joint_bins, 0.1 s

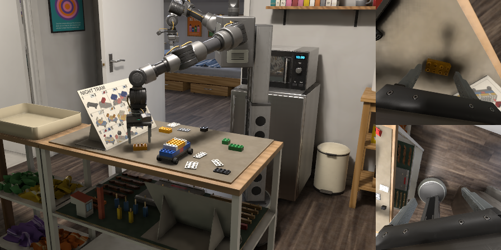R joints 118 35 -99 132 -80 22 -172, 404 -215 351, 0 0 -100, 0 -100 0, 110. L joints 74 47 -99 38 -68 9 2, 547 593 54, 0 0 -100, 99 12 0, 79. Torso joints 821. Base. Camera 377 2264 637, -3 -96 -29, -100 3 0

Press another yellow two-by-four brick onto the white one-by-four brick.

128 128 128 128 128 128 128 255 127 126 127 124 129 130 127 182 128 128 128 128
